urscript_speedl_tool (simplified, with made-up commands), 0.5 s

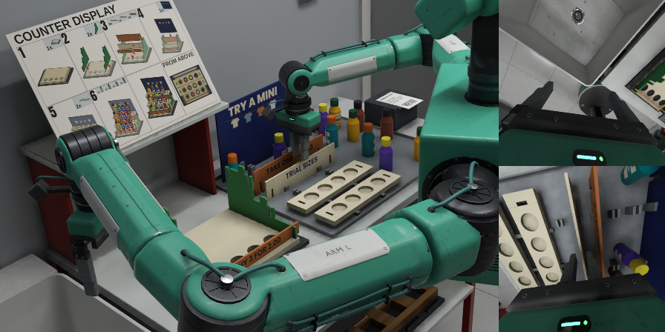R 62 856 1683, 0 100 0, -72 0 69, 20. L -283 679 980, 0 100 0, 32 0 95, 110. Base. Camera 939, -4 46 89, 100 8 0

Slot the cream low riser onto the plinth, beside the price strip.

right: speedl(in_tool([0.004, -0.002, 0.000, 0.00, 0.00, 0.00]), a=5)
right: rq_move(209)
left: speedl(in_tool([0.000, 0.000, 0.000, 0.00, 0.00, 0.00]), a=5)
left: rq_move(0)
set_base([0.000, 0.000, 0.000])
